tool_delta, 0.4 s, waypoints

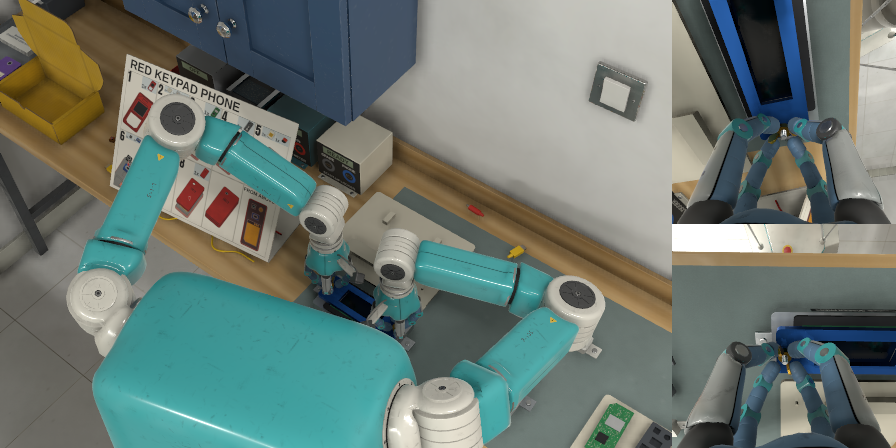R 51 1377 868, 0 100 0, -12 0 99, 17, tips 0 -14 123, 15 0 123, 0 16 124, -15 0 123. L -71 1376 967, 0 100 0, -11 0 -99, 17, tips 0 15 123, 15 0 123, 0 -16 124, -14 0 123. Base. Camera 1426, -3 78 63, 100 4 0

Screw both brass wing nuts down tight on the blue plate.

R499499499500500570497t500500500i500500500m500496498r499500500 L499500500500500569485t500499500i500500500m500505498r500500499 B500500500
